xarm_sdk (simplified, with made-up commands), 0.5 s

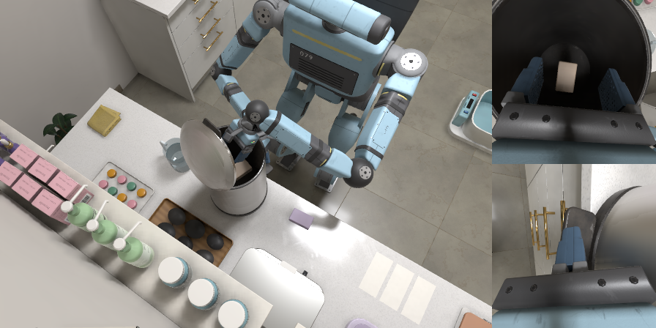R 476 -51 33, 46 53 -72, 78 16 61, 0. L 624 -82 367, 61 -23 -76, -35 -94 0, 77. Camera 1015 324 1495, -30 -27 -91, -55 83 -7
right.set_servo_cartesian([476.4, -50.9, 32.6, 139.6, -19.6, 117.5])
right.set_gripper_position(0)
left.set_servo_cartesian([624.2, -81.9, 366.9, 179.9, -40.3, -20.4])
left.set_gripper_position(693)

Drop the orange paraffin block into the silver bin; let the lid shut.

right.set_servo_cartesian([475.6, -50.8, 27.4, 140.4, -19.9, 117.2])
left.set_servo_cartesian([602.1, -45.8, 395.2, 180.1, -40.0, -21.9])
left.set_gripper_position(843)
